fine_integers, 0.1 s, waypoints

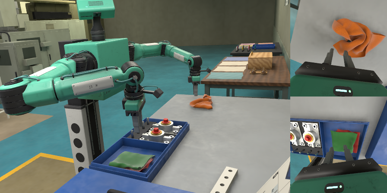R 457 -398 162, -4 14 -99, 20 -97 -15, 33. L 471 412 65, -1 1 -100, 38 -93 -1, 34. Base. Camera 871 -1184 526, -42 87 -27, 91 41 -7
45748,-39755,16181,-29816,-3051,386,3271,47129,41221,6506,-30761,-6004,93,3391,0,0,0

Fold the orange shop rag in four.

45695,-39708,16210,-29711,-2899,367,3271,47129,41221,5706,-30749,-6126,73,3392,-1,-1,4
